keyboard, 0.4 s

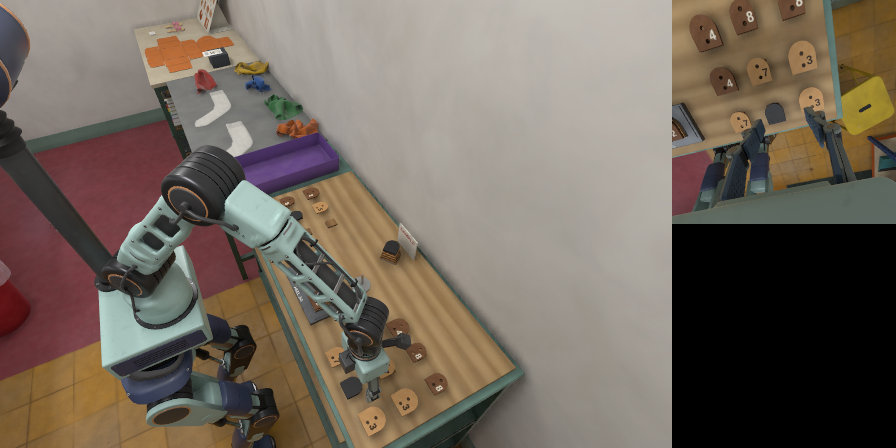R 33 869 316, -1 100 1, 44 1 -90, 71. Base. Camera 995, -2 73 68, 100 3 0

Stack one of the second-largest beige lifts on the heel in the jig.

> d19 f52 s45
